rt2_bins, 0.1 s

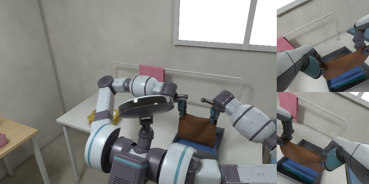R 600 -238 1063, 1 16 -99, 100 0 1, 0, tips 21 49 153, 30 66 155, 6 62 154. L 600 -52 1064, 0 -16 -99, -100 -1 0, 0, tips 21 -50 152, 29 -68 155, 6 -65 154. Base. Camera -554 -367 1816, 79 43 -44, 46 -89 -4

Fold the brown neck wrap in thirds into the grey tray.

0 124 128 124 128 128 128 255 128 128 128 128 128 128 128 128 128 125 127 124 128 128 128 255 128 128 128 128 128 128 128 128 128 128 128 128
